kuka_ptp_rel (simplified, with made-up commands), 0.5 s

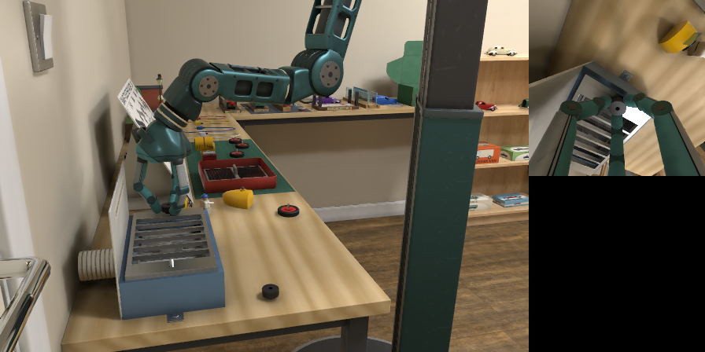R joints -46 11 86 -13 -59 -160, 395 301 85, 1 1 -100, -87 -50 -1, 22, tips 0 -18 153, 17 10 153, -17 10 153. Torso joints 809. Base. Camera 20 1047 401, 23 -92 -30, -97 -24 0

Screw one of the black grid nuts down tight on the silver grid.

PTP_REL {A1 -0.14, A2 -0.04, A3 0.17, A4 -0.59, A5 -0.33, A6 1.01}
GRIP(25.7)
SET_thumb({thumb_x 0.0, thumb_y 30.9, thumb_z -20.6})
SET_index({index_x -37.4, index_y -21.4, index_z -34.0})
SET_middle({middle_x 36.6, middle_y -21.2, middle_z -32.7})
